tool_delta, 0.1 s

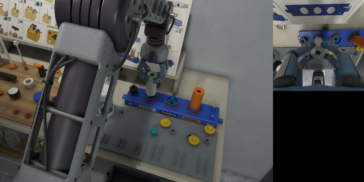R 70 594 654, 0 100 0, 95 0 -31, 13, tips 19 -15 145, 18 14 146, -18 17 146, -18 -17 146. Camera 748, 1 72 70, 100 -2 0

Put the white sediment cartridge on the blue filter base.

R500500506501499500487t499509497i500485494m500485494r500515494
